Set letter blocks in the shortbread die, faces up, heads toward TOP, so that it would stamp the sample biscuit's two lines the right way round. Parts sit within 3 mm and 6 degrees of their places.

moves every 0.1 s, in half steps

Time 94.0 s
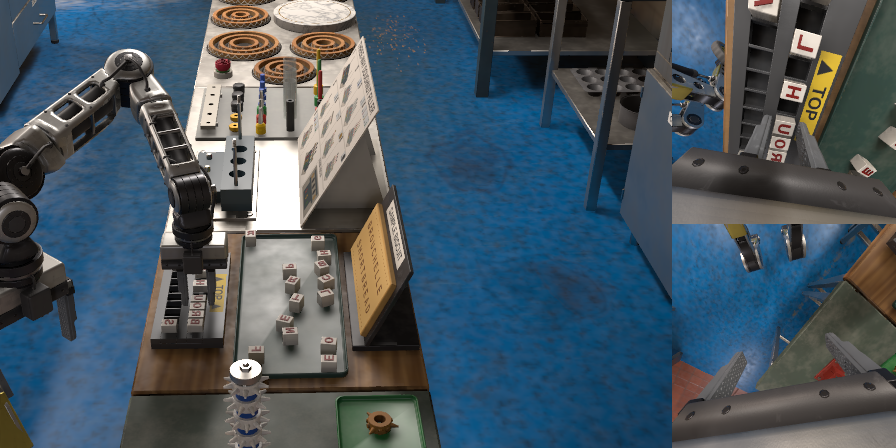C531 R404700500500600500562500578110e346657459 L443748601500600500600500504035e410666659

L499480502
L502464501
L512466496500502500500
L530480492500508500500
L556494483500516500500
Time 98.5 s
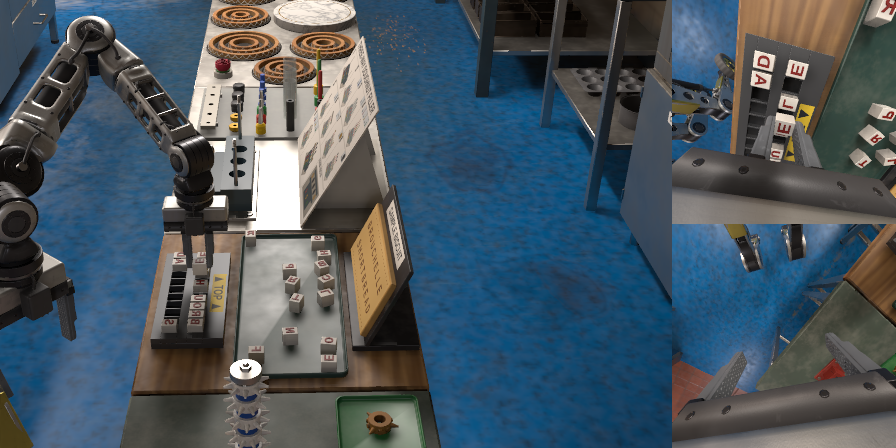C531 R404700500500600500562500578110e346657459 L442740619500600500600500505025e394652661

hold
hold
L502514501
L502528501
L500530500500498500500
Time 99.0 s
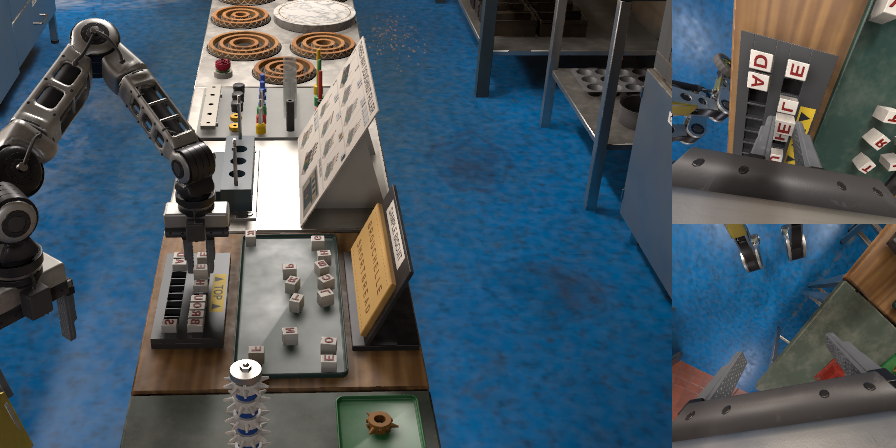C531 R404700500500600500562500578110e346657459 L442744619500600500600500505025e395653661

L500524500500496500500
L500520500500500500500
L500516500
L500510500500504500500
hold
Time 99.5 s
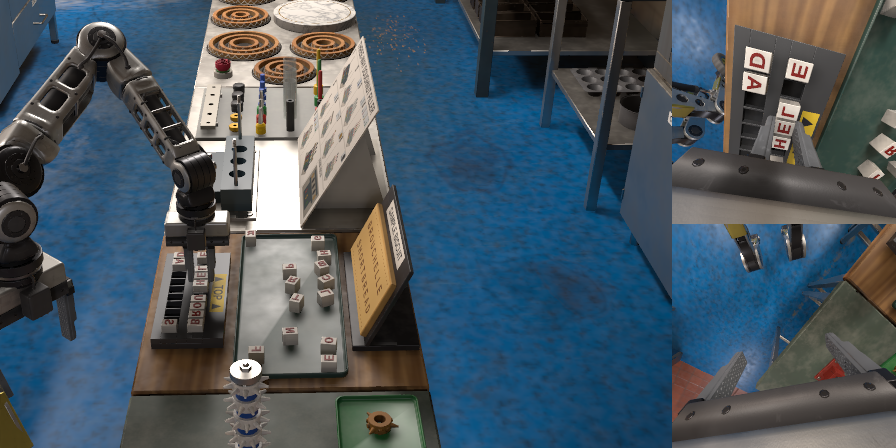C531 R404699500500600500562500578110e346657459 L442747619500600500600500504025e398654661

hold
hold
L500502500500500500510
L500500500
L500482500
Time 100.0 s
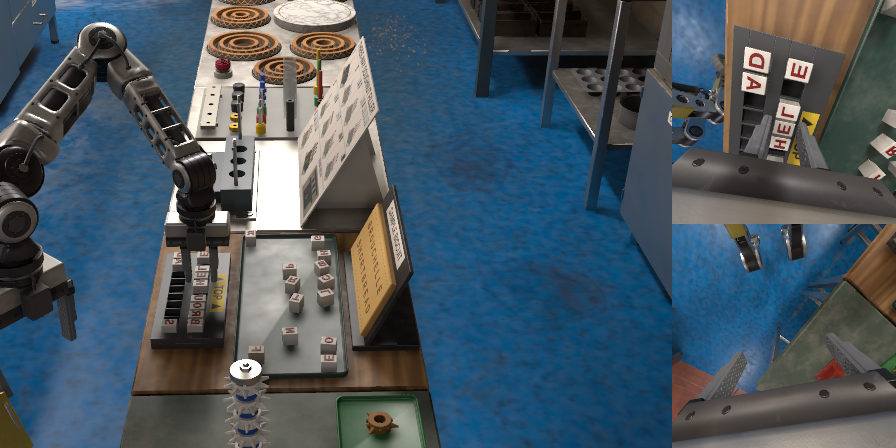C531 R404700500500600500562500578110e346657459 L442747619500600500600500504035e398654661

L502464501
L511466505
L524480512500498500500
L547492520500496500500
L569498531500496500500
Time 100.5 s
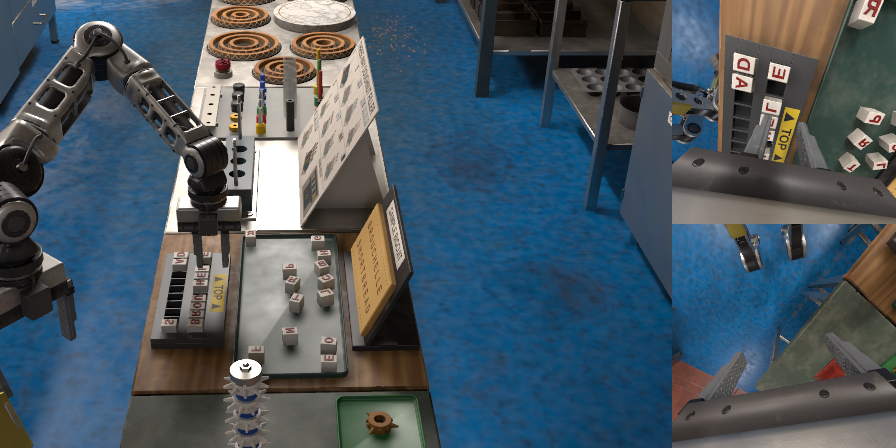C531 R404700500500600500562500578110e346657459 L449741622500600500600500506035e397654661

L587500539500494500500
L600500542500494500500
L606500544501494498500
L607502545503494499500
L607504545503494499500
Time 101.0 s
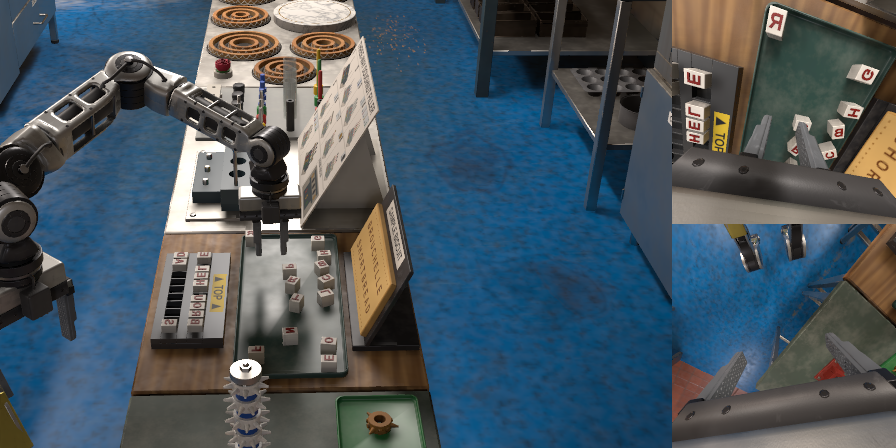C531 R404699500500600500562500578110e346657459 L476741633500600500599500511035e409667659

L605508546501494498500
L595512542501494498500
L581514537501494498500
L558512525501494498500
L536506515
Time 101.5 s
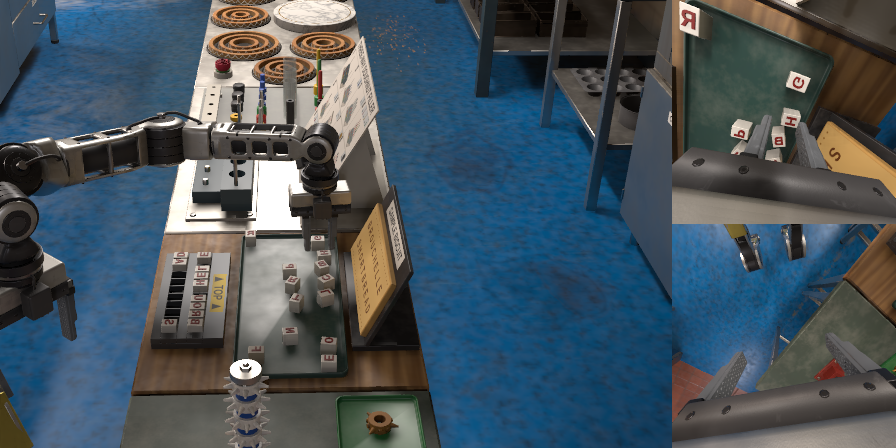C531 R404700500500600500562500578110e345657459 L497744642500600499599500516035e424692649

L517502507
L506504502
hold
L500502500500500500500
hold
hold
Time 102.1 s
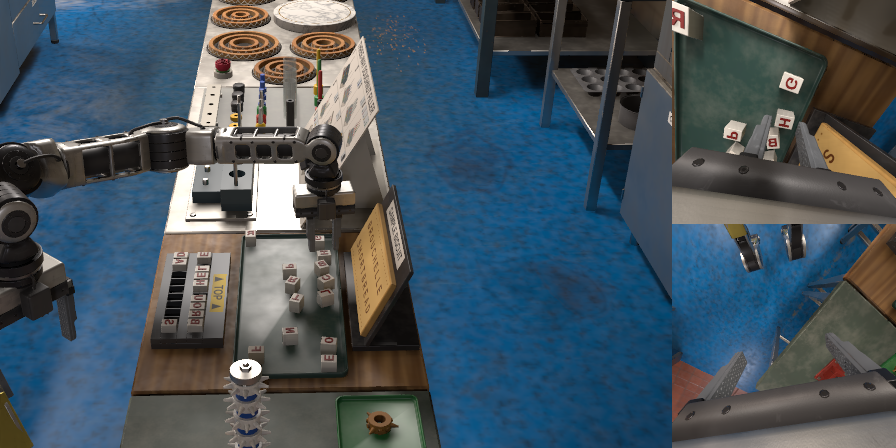C531 R404700500500600500562500578110e346657459 L498745643500600500599500516035e426694647

L501514498
L501526498
L500524500
L499512502
L502504501
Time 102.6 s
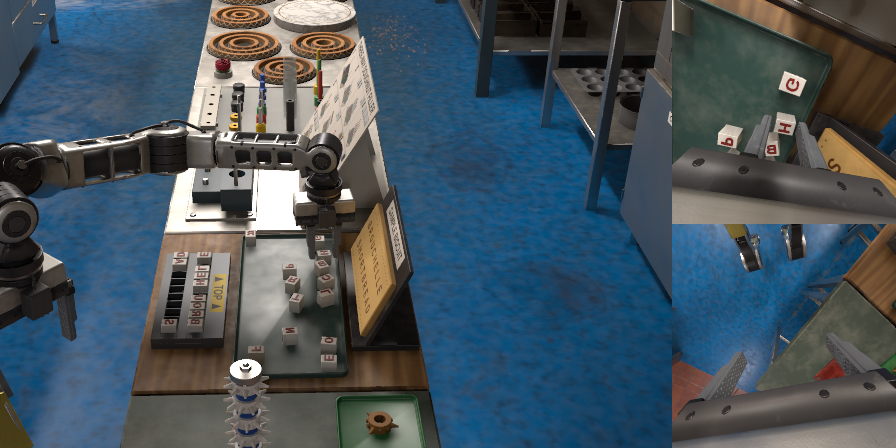C531 R404700500500600500562500578110e346657459 L498749643500600500599500516035e426695647

L502502501
hold
L500500500500500500465
hold
hold
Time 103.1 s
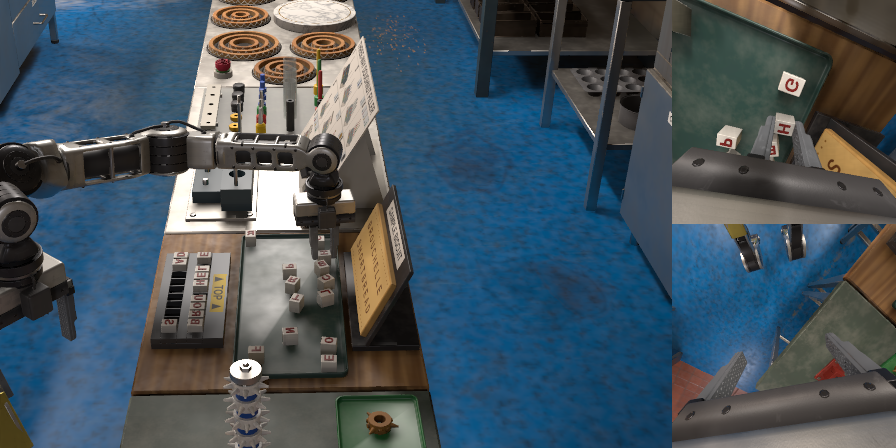C531 R404700500500600500562500578110e346657459 L498750643500600500599500516025e426696646

hold
L500496500
L500472500
L498448499
L488444492
L480458484
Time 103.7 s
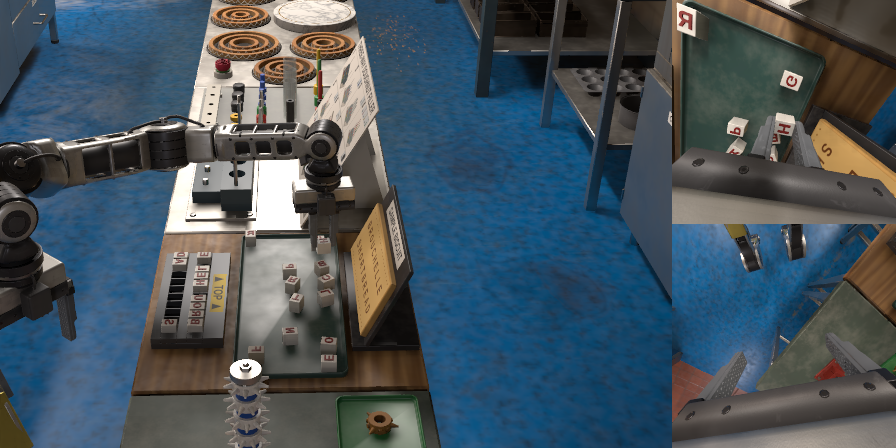C531 R404700500500600500562500578110e346657459 L497741642501600500599499516025e425693648

L461478468500502500500
L443492453500504500500
L427500437500506500500
L416502427499504502500
L409502425498504503500
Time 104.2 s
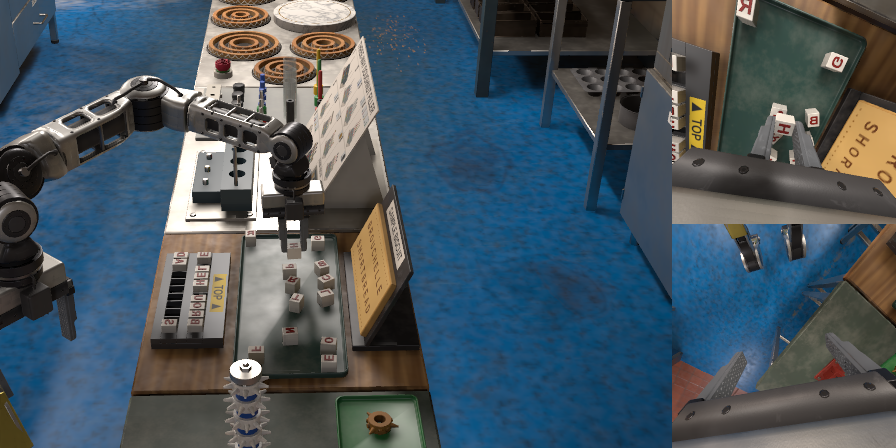C531 R404700500500600500562500578110e346657459 L482738629501600501599499513025e416675657

L408502426496504502500e466450513
L410502426497504501500
L412502424497504501500
L412500424499504502500
L412502427499504502500
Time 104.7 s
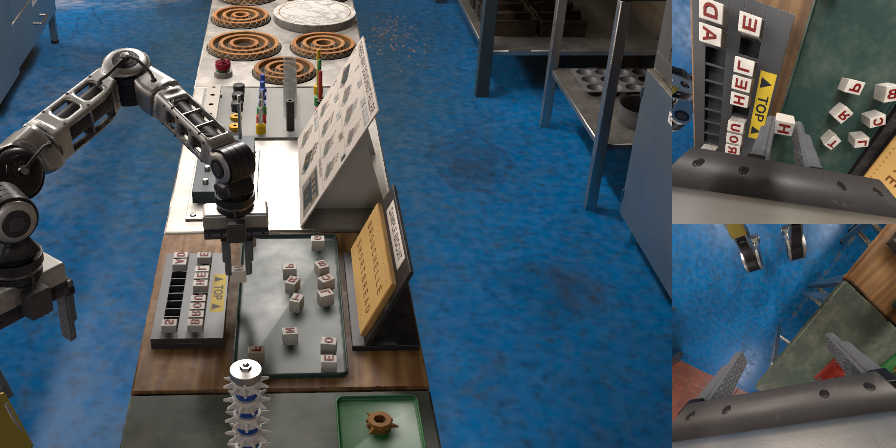C531 R404700500500600500562500578110e346657459 L458739609500600500600500509025e409665659

L413502425500506500500
L415502426
L422502434499504502500
L432502443497504501500
L452502460
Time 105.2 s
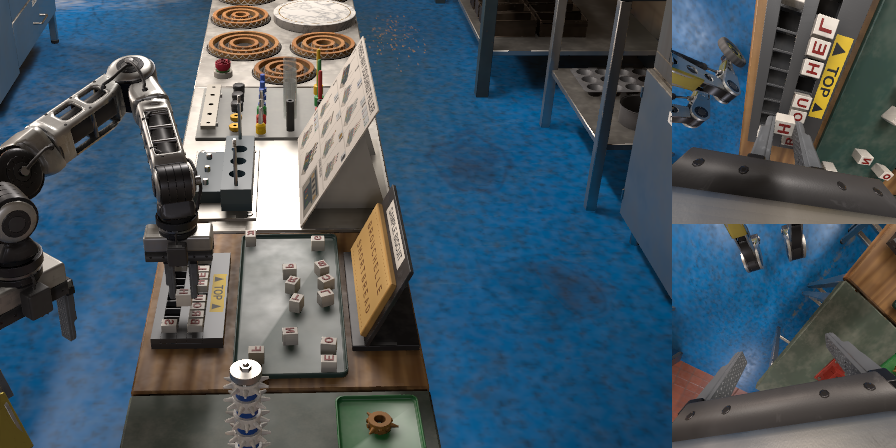C531 R404700500500600500562500578110e346657459 L437739592500600500600500505025e412669658

L471502475
L486504488
L496506495
hold
hold
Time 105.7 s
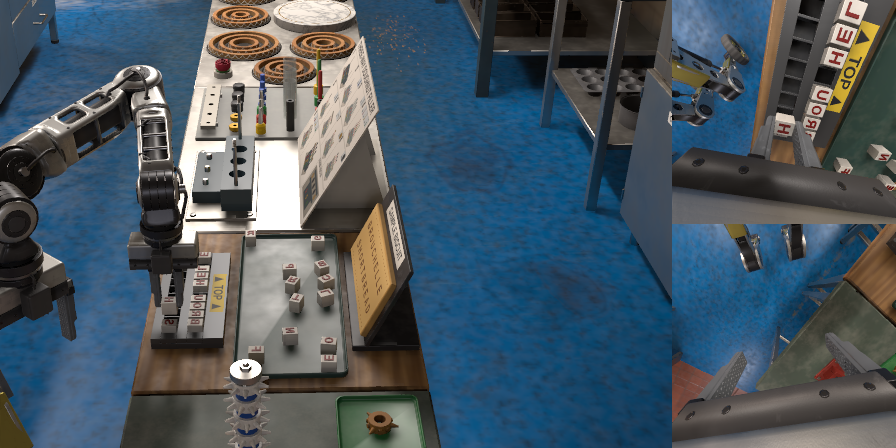C531 R404700500500600500562500578110e346657459 L433740588500600500600500505025e414672657

hold
L500514500
L500528500
L500530500500498500500
L500524500500496500500
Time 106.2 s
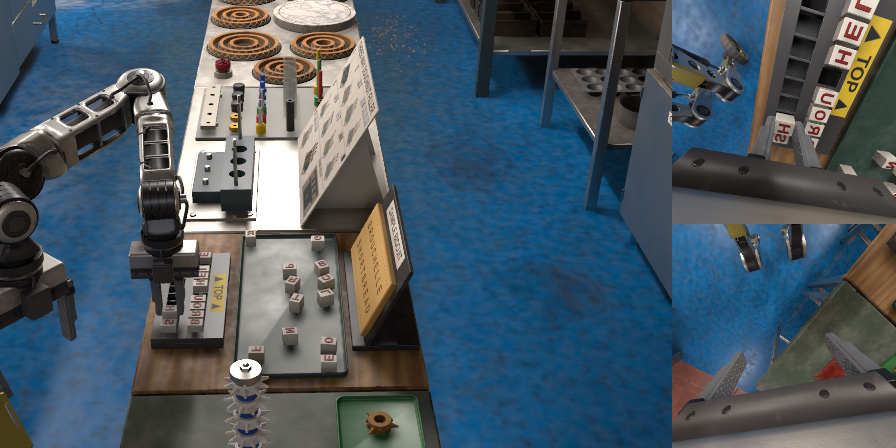C531 R404700500500600500562500578110e346657459 L433745588500600500600500506025e415674657

L500520500500500500500
L500518500500504500500
L500512500
hold
hold
hold
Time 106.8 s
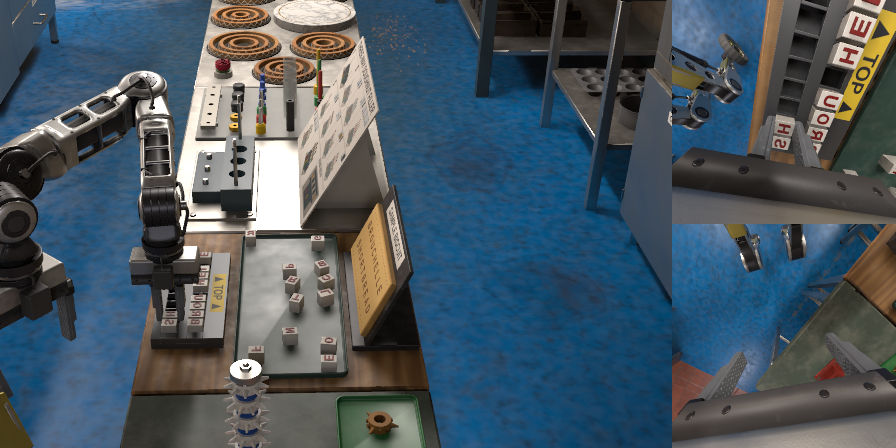C531 R404700500500600500562500578110e346657459 L433748588500600500600500505025e416675656

L500504500500500500510
L500500500
L500482500
L503462499
L514466497
